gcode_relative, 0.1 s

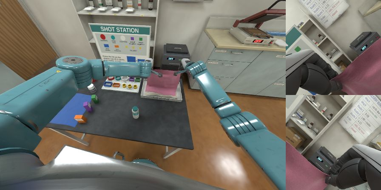R 725 -119 196, 42 4 -91, 90 8 42, 0, tips 14 42 125, 21 51 126, 4 49 125. L 688 97 191, 42 4 -91, -90 -8 -42, 0, tips 16 -39 125, 22 -50 126, 4 -46 125. Base. Camera 125 17 609, 61 14 -78, 22 -98 0

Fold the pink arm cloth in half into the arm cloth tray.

T1 G91 G1 X3.2 Y1.4 Z-5.3 A-0.2 B-0.4 C0.0 S0.0
T2 G91 G1 X6.9 Y2.1 Z-6.3 A0.1 B-0.3 C0.0 S0.4
